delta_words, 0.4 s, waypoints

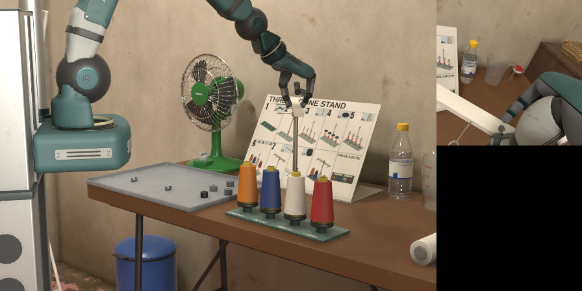R 195 189 1557, 2 95 32, 100 0 -7, 10, tips 16 27 125, 16 60 126, 7 44 66. Base. Camera 1233, 0 19 98, 100 0 0

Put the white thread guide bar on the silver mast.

R down 8 tipaway 0 close 10t500505499i501495499m500500500 B500500500
